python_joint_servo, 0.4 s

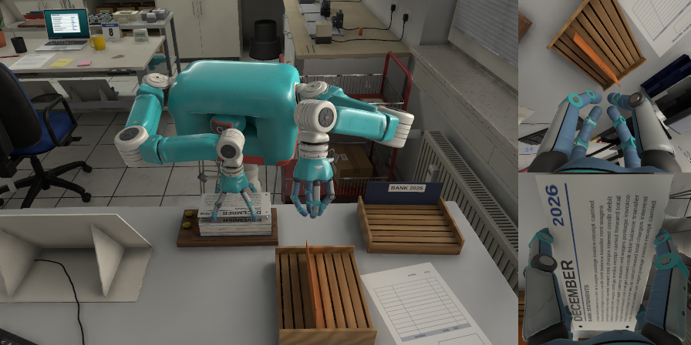R joints 89 11 -65 89 -98 98 128, 374 70 840, 0 0 -100, -83 56 0, 126, tips 0 -82 117, 81 0 118, 0 81 118, -83 0 117. L joints 85 64 -48 94 -100 101 152, 558 302 1009, 35 5 -94, -26 96 -5, 16, tips 0 15 123, 15 0 123, 0 -15 123, -14 0 123. Torso joints 322. Base. Camera 1230 325 1583, -80 -17 -57, -19 98 -2
right.servo_j([1.551, 0.188, -1.137, 1.555, -1.707, 1.717, 2.235])
right.gripper.move(0.126)
right.move_thumb(0.000, -0.082, 0.117)
right.move_index(0.081, 0.000, 0.118)
right.move_middle(0.000, 0.081, 0.118)
right.move_ring(-0.083, 0.000, 0.117)
left.servo_j([1.484, 1.119, -0.842, 1.646, -1.740, 1.756, 2.646])
left.gripper.move(0.016)
left.move_thumb(0.000, 0.015, 0.123)
left.move_index(0.015, 0.000, 0.123)
left.move_middle(0.000, -0.015, 0.123)
left.move_ring(-0.014, 0.000, 0.123)
torso.move(0.322)
base.move(0.000, 0.000, 0.000)

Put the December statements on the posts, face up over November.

right.servo_j([1.552, 0.188, -1.136, 1.557, -1.707, 1.717, 2.234])
right.move_thumb(-0.001, -0.071, 0.122)
right.move_index(0.067, -0.003, 0.123)
right.move_middle(-0.002, 0.071, 0.122)
right.move_ring(-0.068, -0.003, 0.123)
left.servo_j([1.431, 0.962, -0.910, 1.337, -1.742, 1.780, 2.952])
